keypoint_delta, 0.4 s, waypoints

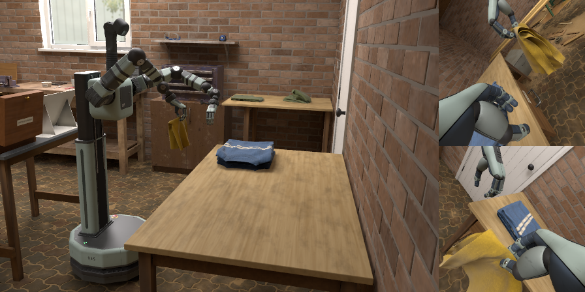R -212 448 2244, 0 100 -1, 99 0 -13, 0, tips 14 35 103, 18 48 105, 3 46 104, -11 44 103. L -51 499 2389, -2 99 -14, 15 14 98, 33, tips 12 -17 105, 18 -62 105, 3 -62 105, -11 -63 102. Base. Camera 1438, 1 26 97, 100 -2 0

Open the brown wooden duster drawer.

R486493414502501494501501508t503527485i499481491m501493496r501499500 L445534479498501482541489477t500499500m500501500r500500500
